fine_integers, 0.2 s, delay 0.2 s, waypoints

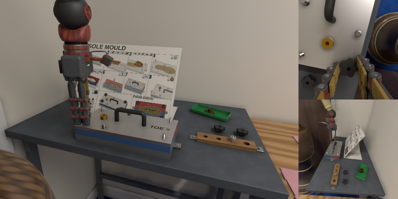R 458 34 81, 1 0 -100, -98 -19 -1, 33. Camera 17 -252 320, 92 19 -35, 21 -98 3
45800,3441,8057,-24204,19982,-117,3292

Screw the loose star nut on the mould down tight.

45683,3389,8069,-12972,28517,-48,2315
